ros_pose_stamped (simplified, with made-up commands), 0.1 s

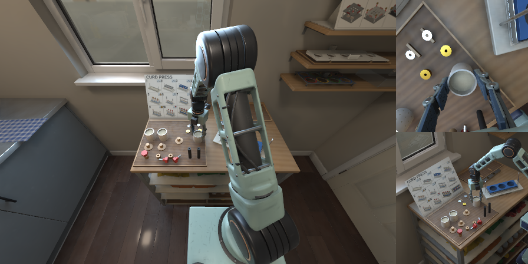R 516 138 944, 0 0 -100, -45 -89 0, 57. Base. Camera -2 136 1561, 65 0 -76, 1 -100 0
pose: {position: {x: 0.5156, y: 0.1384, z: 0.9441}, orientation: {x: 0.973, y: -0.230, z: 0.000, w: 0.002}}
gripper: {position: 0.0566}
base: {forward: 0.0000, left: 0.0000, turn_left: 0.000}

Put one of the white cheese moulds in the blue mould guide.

pose: {position: {x: 0.5108, y: 0.1138, z: 0.9686}, orientation: {x: 0.977, y: -0.213, z: -0.001, w: 0.000}}
gripper: {position: 0.0490}
base: {forward: -0.0001, left: 0.0000, turn_left: 0.000}
